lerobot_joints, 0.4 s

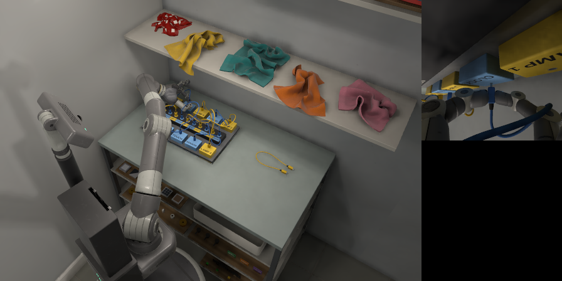R joints -35 58 36 56 -116 102 -11, 703 450 58, 70 -39 -60, 54 84 7, 5, tips 0 -16 157, 30 125 156, 0 13 161, -30 125 156. Torso joints 533. Base. Camera -233 -691 1381, 46 48 -74, 73 -69 0
{"j1.pos": -34.8, "j2.pos": 57.8, "j3.pos": 36.1, "j4.pos": 56.2, "j5.pos": -116.0, "j6.pos": 101.6, "j7.pos": -10.8, "grip.pos": 3, "thumb_x.pos": 0.0, "thumb_y.pos": -15.9, "thumb_z.pos": 157.2, "index_x.pos": 30.3, "index_y.pos": 125.2, "index_z.pos": 155.7, "middle_x.pos": 0.0, "middle_y.pos": 12.6, "middle_z.pos": 160.6, "ring_x.pos": -30.3, "ring_y.pos": 125.0, "ring_z.pos": 155.8, "t1.pos": 532.5, "forward.pos": 0.0, "left.pos": 0.0, "turn_left.pos": 0.0}

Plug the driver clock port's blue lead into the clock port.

{"j1.pos": -34.9, "j2.pos": 57.9, "j3.pos": 36.0, "j4.pos": 56.2, "j5.pos": -116.1, "j6.pos": 101.6, "j7.pos": -10.7, "grip.pos": 7, "thumb_x.pos": 0.0, "thumb_y.pos": -19.9, "thumb_z.pos": 158.2, "index_x.pos": 30.3, "index_y.pos": 124.2, "index_z.pos": 156.7, "middle_x.pos": 0.0, "middle_y.pos": 18.6, "middle_z.pos": 159.6, "ring_x.pos": -30.3, "ring_y.pos": 125.0, "ring_z.pos": 156.8, "t1.pos": 532.4, "forward.pos": 0.1, "left.pos": 0.0, "turn_left.pos": 0.0}
